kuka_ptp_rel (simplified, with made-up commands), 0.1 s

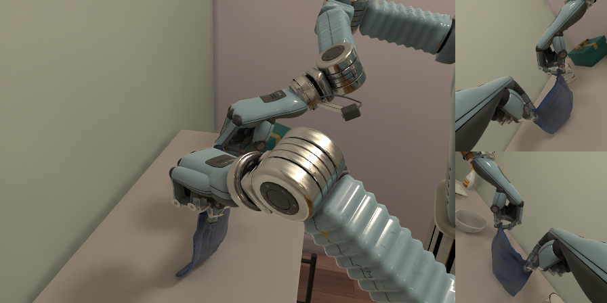R joints 114 18 -83 105 -139 67 -89, 463 281 174, 12 9 -99, 78 61 15, 0, tips 18 76 127, 18 93 127, 7 70 78, -10 64 58, -22 62 51. L joints 0 57 47 111 91 -79 -24, 448 418 168, 14 -7 -99, -89 43 -16, 0, tips 17 -74 126, 19 -90 127, 7 -68 75, -9 -64 58, -22 -62 51. Torso joints 302. Camera 204 830 513, 40 -79 -46, -89 -45 0

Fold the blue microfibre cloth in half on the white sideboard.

R: PTP_REL {A1 0.27, A2 0.96, A3 0.32, A4 -2.89, A5 2.30, A6 -4.59, A7 -4.67}
R: GRIP(0.3)
L: PTP_REL {A1 0.76, A2 1.46, A3 -0.05, A4 0.05, A5 -1.69, A6 0.62, A7 3.40}
L: GRIP(0.4)
